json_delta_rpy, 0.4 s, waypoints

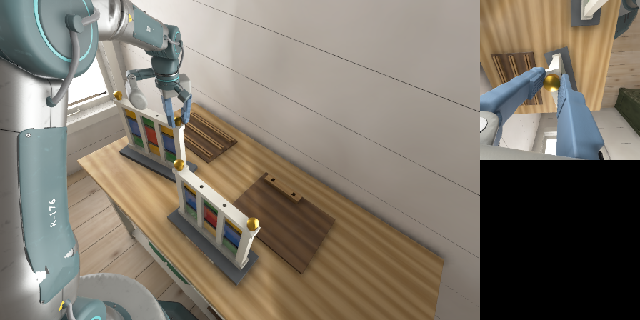R 538 267 1017, 0 -1 -100, -90 44 -1, 26. Base. Camera 141 -202 1500, 60 32 -73, 56 -82 11

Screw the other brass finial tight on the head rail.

{"arm": {"position": {"x": 10.1, "y": 7.1, "z": -0.7}, "rotation": {"roll": 0.7, "pitch": 0.2, "yaw": -56.9}, "grip": 0.00}}
